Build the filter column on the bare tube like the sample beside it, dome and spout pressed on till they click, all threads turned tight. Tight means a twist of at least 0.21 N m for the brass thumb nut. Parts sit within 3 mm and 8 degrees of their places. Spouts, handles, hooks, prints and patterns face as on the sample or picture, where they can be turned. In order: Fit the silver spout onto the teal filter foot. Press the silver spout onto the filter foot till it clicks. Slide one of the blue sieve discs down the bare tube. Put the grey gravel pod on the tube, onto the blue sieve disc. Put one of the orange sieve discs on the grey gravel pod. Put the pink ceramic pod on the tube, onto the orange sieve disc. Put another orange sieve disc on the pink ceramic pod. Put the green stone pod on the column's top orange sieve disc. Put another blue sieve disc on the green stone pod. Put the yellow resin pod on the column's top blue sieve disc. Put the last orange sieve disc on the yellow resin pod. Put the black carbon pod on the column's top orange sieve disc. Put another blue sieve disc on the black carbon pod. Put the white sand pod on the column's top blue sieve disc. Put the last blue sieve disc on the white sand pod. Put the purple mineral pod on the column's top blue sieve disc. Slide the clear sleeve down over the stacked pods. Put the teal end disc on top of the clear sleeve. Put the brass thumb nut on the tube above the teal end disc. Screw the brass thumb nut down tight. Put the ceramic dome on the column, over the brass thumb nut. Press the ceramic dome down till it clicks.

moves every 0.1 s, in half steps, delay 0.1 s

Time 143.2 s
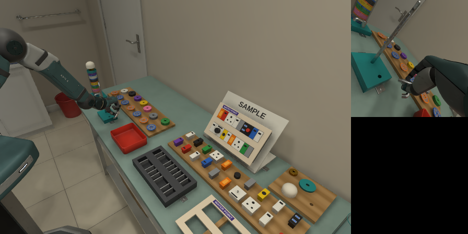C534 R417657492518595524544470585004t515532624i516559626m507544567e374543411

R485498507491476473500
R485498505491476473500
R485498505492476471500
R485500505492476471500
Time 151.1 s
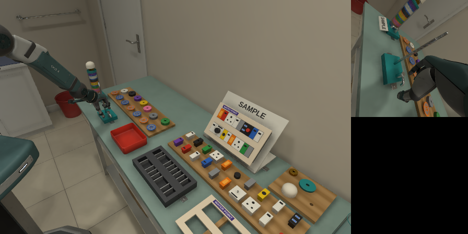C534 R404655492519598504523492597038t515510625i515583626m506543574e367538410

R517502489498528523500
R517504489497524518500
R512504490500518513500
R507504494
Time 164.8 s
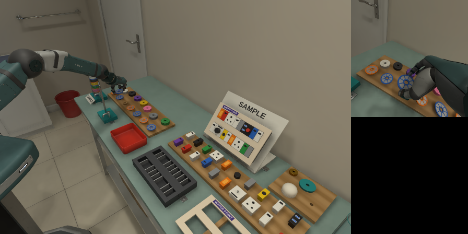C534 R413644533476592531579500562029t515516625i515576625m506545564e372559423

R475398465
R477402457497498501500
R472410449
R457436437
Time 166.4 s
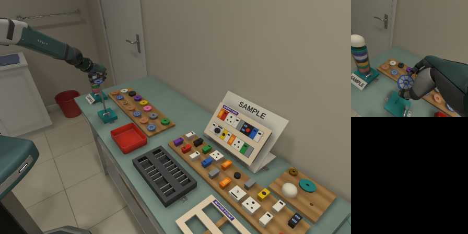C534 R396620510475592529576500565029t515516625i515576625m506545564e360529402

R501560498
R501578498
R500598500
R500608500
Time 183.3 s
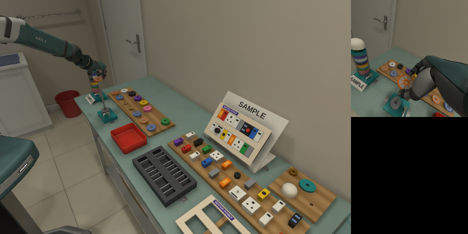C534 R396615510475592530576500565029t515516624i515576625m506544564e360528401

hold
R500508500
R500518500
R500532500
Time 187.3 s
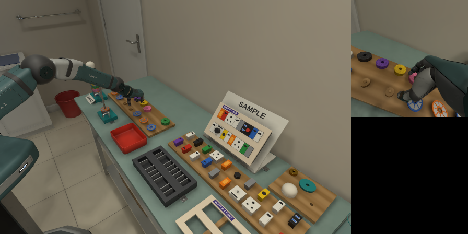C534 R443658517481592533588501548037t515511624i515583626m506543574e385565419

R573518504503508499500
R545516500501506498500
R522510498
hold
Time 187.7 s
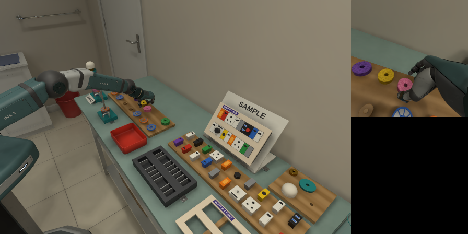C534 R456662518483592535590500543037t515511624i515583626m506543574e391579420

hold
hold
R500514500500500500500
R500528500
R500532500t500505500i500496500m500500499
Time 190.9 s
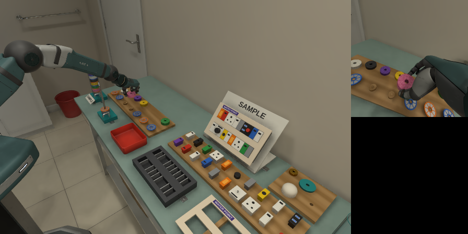C534 R434639515481592534586500550029t515516624i515576626m506545564e379550414

R415418492500490500500
R418416491498488499500
R415420492497488501500
R407436491499488502500
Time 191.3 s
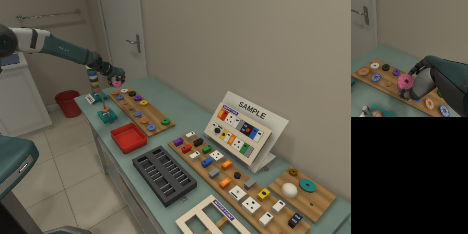C534 R418622513479592533582499557029t515516624i515576626m506545564e369536407

R403454491499486502500
R419482493500488500500
R445502494500492500500
R471510498
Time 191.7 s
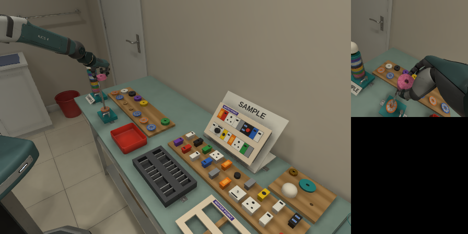C534 R400612511476592530577499564029t515516624i515576626m506545564e361528400

hold
R496500500
hold
hold
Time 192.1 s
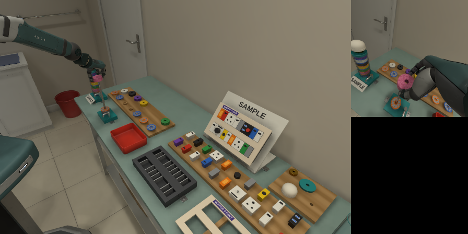C534 R396614510475592530576500565029t515516624i515576626m506545564e360527400

hold
R500506500
R500516500498500499500
R500530500
R500540500500500500500
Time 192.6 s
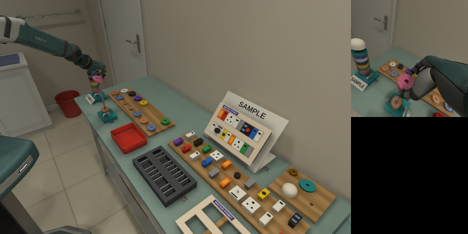C534 R396616510475592529576500565029t515516624i515576626m506545564e360528401

R501548498
R501550498
R501568498
R500586500
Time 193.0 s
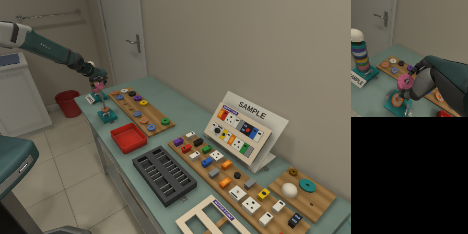C534 R396626510475592530576500565029t515516624i515576626m506545564e361531404

R500598500
R500600500
R501598498
R501590498
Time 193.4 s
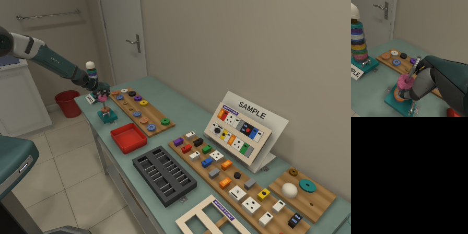C534 R396646510475592529576500565029t515516624i515576626m506545564e364539412

R503566499
R500542500t500507499i501494499m500500499
R501520498t500502500i500498500m500500499
Rt500499500i500501500m500500501
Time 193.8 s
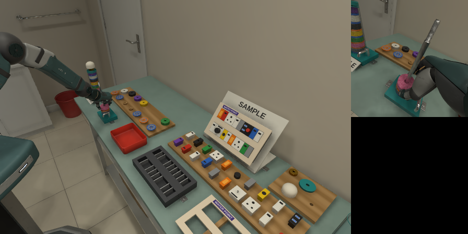C534 R396659510475592529576500565029t515516624i515576626m506545563e367547418

Rt500497500i500503500m500500501
Rt500496500i500504500
hold
Rt500499500m500499503
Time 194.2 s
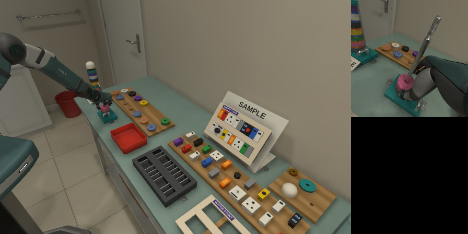C534 R396659510475592530576500565034t515513624i515580626m506545564e367547418

Rm500500506
Rm500500506
Rm500500506
Rm500499505
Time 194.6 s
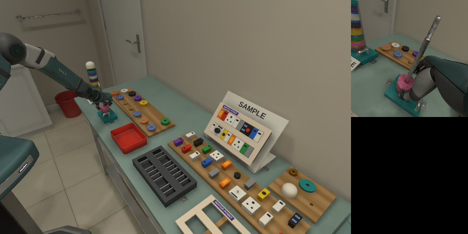C534 R396659510475592530576500565035t515512624i515581626m506544570e367547418

hold
hold
R500490500t501498500i500502500
R503482499
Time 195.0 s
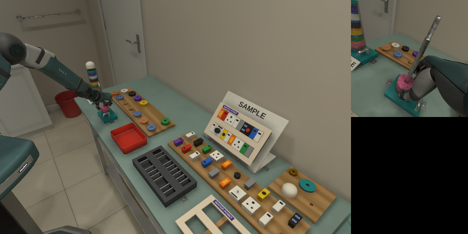C534 R396659510475592529576500565035t515512624i515581626m506543574e367547418

R518478485500504500500
R539480470500508500500t500499500
R561482452500514500500
R578484440500516500500
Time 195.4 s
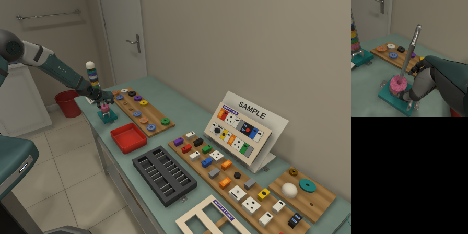C534 R401655506476592531578500562037t515511624i515583626m506543574e368544415

R585486433500518500500
R587488432500520500500
R588490430500520500500
R590488431500520500500
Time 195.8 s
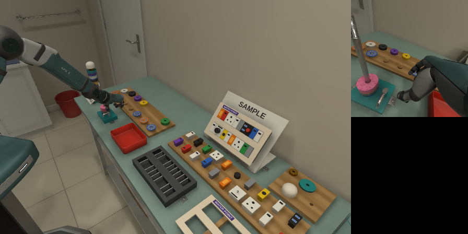C534 R418652493480592534586500551037t515510624i515583626m506543574e374540408

R591488429498520499500
R590488431498520499500
R590488431500520500500
R590488431500520500500
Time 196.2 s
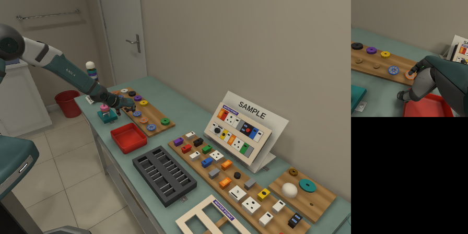C534 R436650479485592536592500538037t515510624i515583626m506543574e380538401

R589488429500520500500
R588490430500520500500
R588490430498518499500
R585492433498518499500
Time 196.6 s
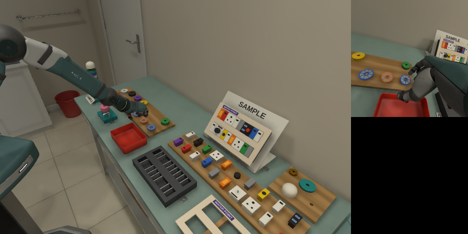C534 R456647463491592538597500523037t515510624i515583626m506543574e387537393

R567494446501514498500
R546496462501510498500
R525496479
hold
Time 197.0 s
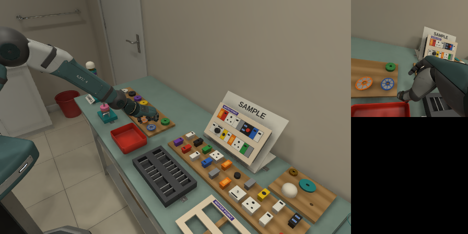C534 R467646455494592539599500516038t515510624i515583626m506543574e391538390

hold
R501500498
hold
R500490500e500490500
R500474500e500474500
R500456500e500460500
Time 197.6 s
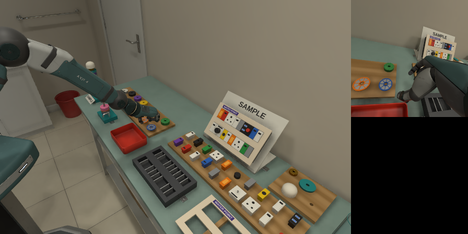C534 R467646455494592538599500515038t515510624i515583626m506543574e391537390

R500452500e498454499
R500454500e500456500
R500464500e504460501
R500480500
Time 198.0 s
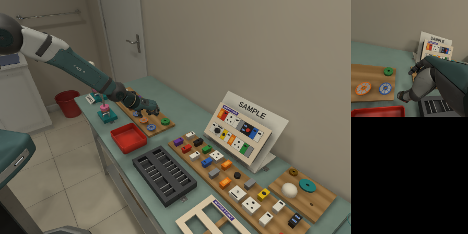C534 R467636455494592538599500516038t515510624i515583626m506543574e391528389

hold
hold
hold
hold
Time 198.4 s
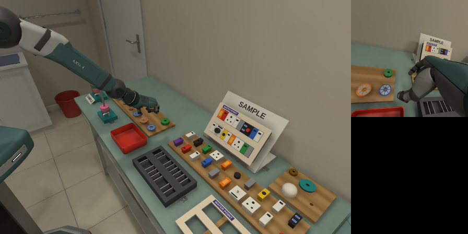C534 R467634455494592538599500516038t515510624i515583626m506543574e391525390

hold
B502500504
B505500511
R501500498 B509500522
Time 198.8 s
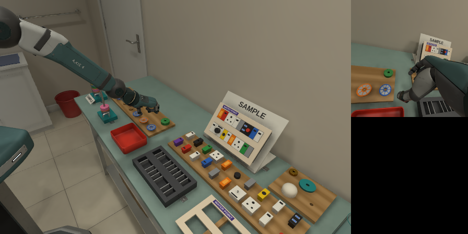C534 R467634456494592538599500516038t515510624i515583626m506543574e391525390

R500500500 B513500532
B518501542
R499500502 B522501551
B525501558
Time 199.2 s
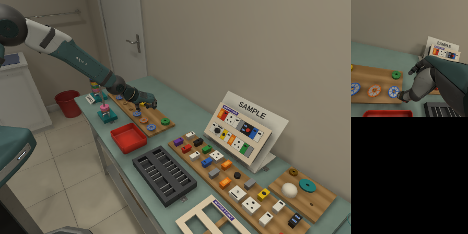C534 R463634466491592538597500524038t515510624i515583626m506543574e393525394

B528502564
B530502572
R497500501 B532502576
B534503580
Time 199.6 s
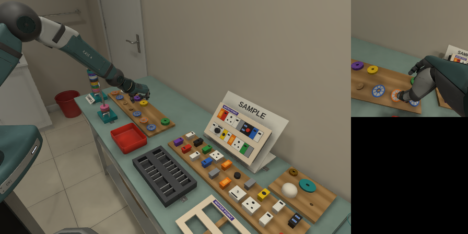C534 R452634488484592536591500542038t515510624i515583626m506543574e396525404

B536503583
B536503584
B536503583
B536503583
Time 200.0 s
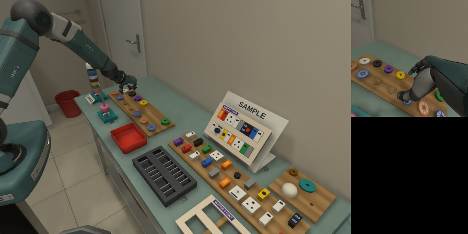C534 R431634512476592531578500562038t515510624i515583626m506543574e397525418

B535503581
B533503577
B531503573
B529502567
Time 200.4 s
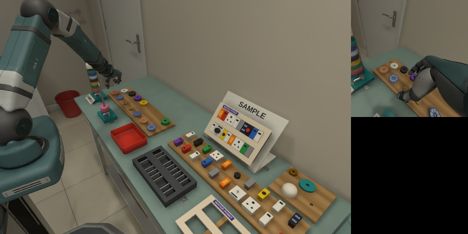C534 R402634533469592523559500580038t515510624i515583626m506543574e394525434

B526502559
B523502553
R500498500 B520501546
B516501536
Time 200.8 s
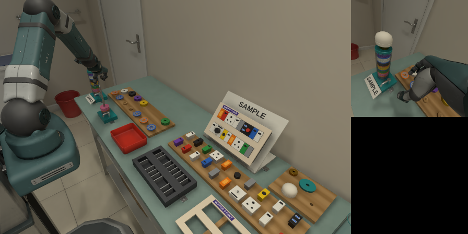C534 R384634541466592518546500589038t515510624i515583626m506543574e391525441

R503500499 B511501527
R503500499 B507501518
R503500499
hold
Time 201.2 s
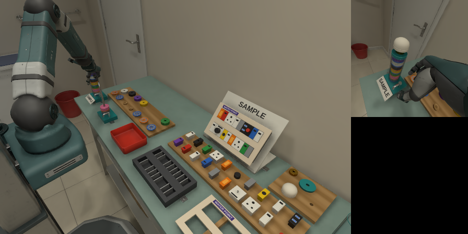C534 R374634544464592515539500592038t515510624i515583626m506543574e389525445

hold
hold
hold
hold
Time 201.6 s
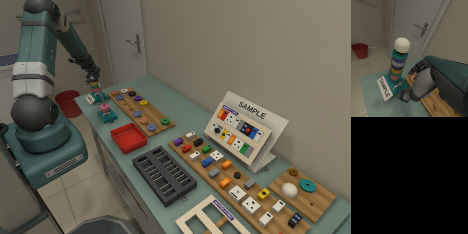C534 R374634544464592515539500592038t515510624i515583626m506543574e389525445

hold
R511512511500502500500 B500500500
R523526524500504500500
R538546542500508500500
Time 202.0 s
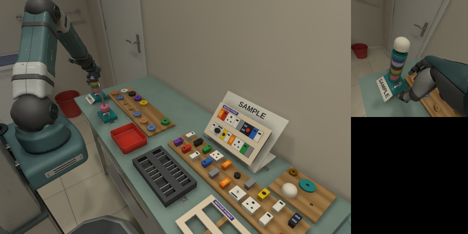C534 R375636546465592516540500592038t515510624i515583626m506543574e390526446

R549560557500510500500
R560568563500510500500
R569568562500512500500
R567568559502512501500
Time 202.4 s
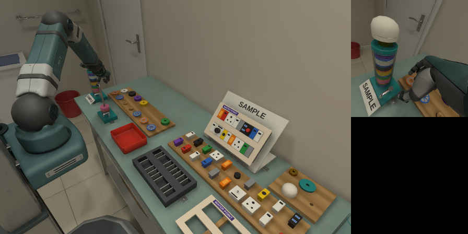C534 R387650559466592517546501589038t515510624i515583626m506543574e395542458

R562566557502510501500
R542556548
R522540534
R508520518
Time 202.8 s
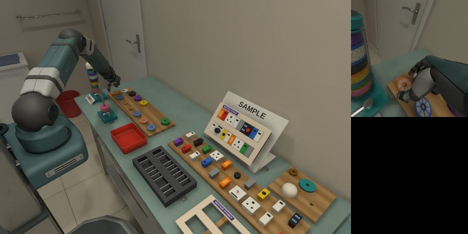C534 R396661569466592519550500586038t515510624i515583626m506543574e398557464

hold
hold
R501500498500500500500
R501502498
R500512500
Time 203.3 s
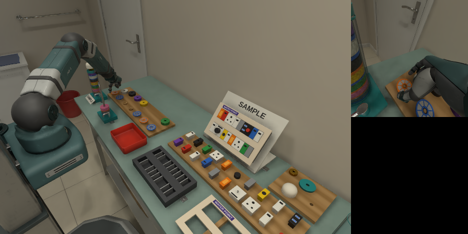C534 R396662569467592520551500586038t515510624i515583626m506543574e399559465

R503524499t500501500
R501528498t500505500i500496500m500500499
R500524500t500503500i500497500m500500501
R500512500t500504500i500497500m500501500
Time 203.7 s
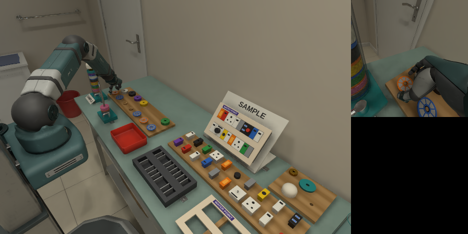C534 R396666569467592519551500586036t515512624i515582626m506543574e399562465

Rt499500500i500500499m500500501
Rt500499500
R500500500t500504500i500495500
Ri500495500
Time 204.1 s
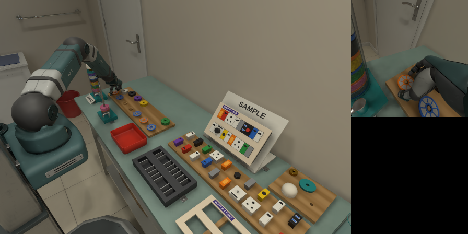C534 R396668569467592520551500586033t515514624i515580625m506543575e399563466

Rt500505500
Rt500502500i500498500m500500499
Rt500506499i500494499m500500497
hold
Rt500507499i501493499m500500497
Rm500500497
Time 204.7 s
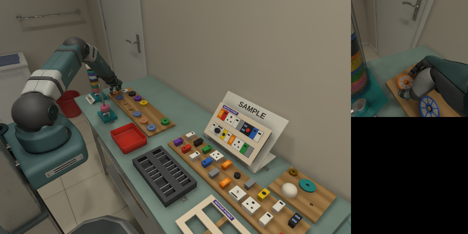C534 R396668569467592520551500586028t515516624i515576625m506543572e399563466

Rm500500497
Rm500500497
hold
R500498500m500500497
R500490500
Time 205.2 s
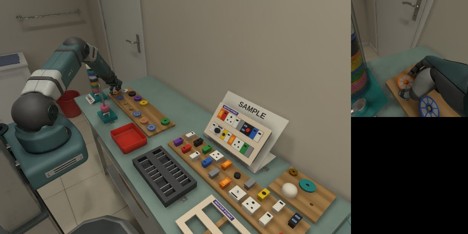C534 R396668569467592520551500586028t515517624i515576625m506543568e399563466

R501478496
R508462478500502500500m500501498
R517448455
R523438434500504500500
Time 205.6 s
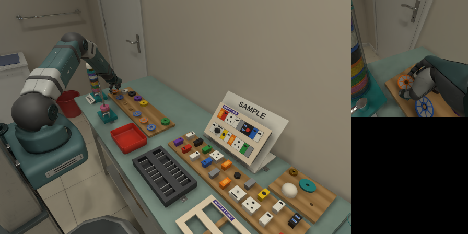C534 R397662566467592520551500586028t515517624i515576625m506544565e399558464

R521430420500504500500
R516426418500504500500
R508420422
R499416427
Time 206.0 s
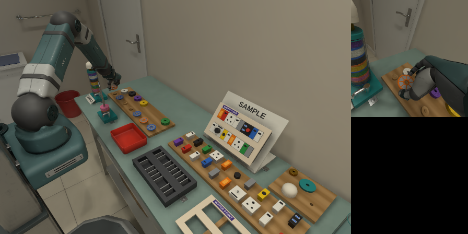C534 R401646549467592522554499584029t515517624i515576625m506544564e400534452

R494412431
R486410435
R480410435497498501500
R475414431498496499500
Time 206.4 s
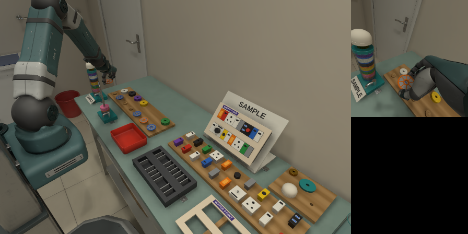C534 R400630537467592522554499584029t515517624i515576625m506544564e399521441

R475422424498496499500
R483442415
R490464407
R497488422
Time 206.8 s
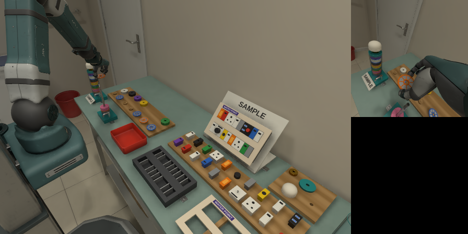C534 R396616520467592521552499585029t515517624i515576625m506544564e397508422

R503502448
R503508475
R501504492
hold
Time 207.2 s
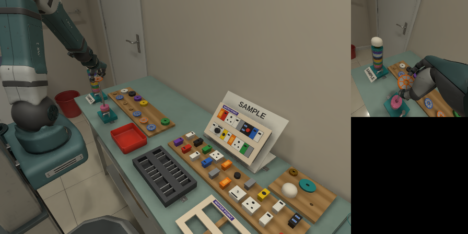C534 R396616510467592521552499585029t515517624i515576625m506544564e396504414

hold
R500508500499500502500t501507500
R500518500
R500532500
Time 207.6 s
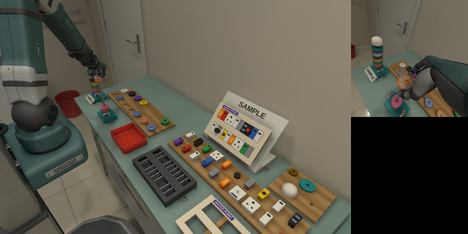C534 R396617510467592520552500585029t515517624i515576625m506544564e396504414

R500544500500500500500
R502556501
R502564501
R500584500
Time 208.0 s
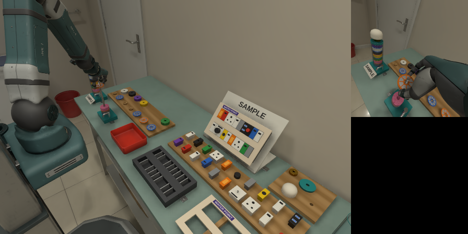C534 R396628510467592520552500585029t515517625i515576625m506544564e397508424

R500602500
R500610500
R502604501
R501580498
